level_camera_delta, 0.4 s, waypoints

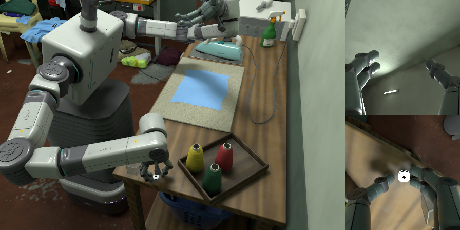R -59 784 544, 1 100 0, -98 1 -22, 26, tips 0 -23 146, 12 21 146, -12 20 146. L 56 282 772, -61 -27 -74, 62 -75 -24, 79, tips 0 49 145, 12 -48 147, -12 -47 147. Camera 800, 0 67 74, 100 0 0

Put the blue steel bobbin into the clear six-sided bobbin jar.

R499503500500500501487t500507499i500494500m500494500 L500500500500500500501t500500500i500499500m500500500
